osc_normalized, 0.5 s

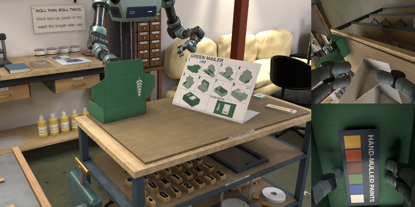R 516 -452 32, 0 0 -100, 100 -6 0, 70, tips 0 -43 146, 12 44 147, -12 44 147. L 368 143 194, 27 -77 -58, 32 64 -70, 34, tips 0 26 129, 12 -25 130, -12 -25 130. Base. Camera 1882 -1299 636, -73 59 -33, 63 78 0

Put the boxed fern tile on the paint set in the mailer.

[0.001, -0.002, 0.320, 0.000, 0.000, 0.000, -0.08, 0.000, 0.000, 0.000, 0.000, -0.023, 0.000, 0.000, -0.020, 0.000, 0.002, 0.000, -0.001, 0.000, 0.000, 0.000, 0.46, 0.000, 0.000, 0.000, 0.000, 0.000, 0.000, 0.000, 0.000, 0.000, 0.000, 0.000, 0.000]
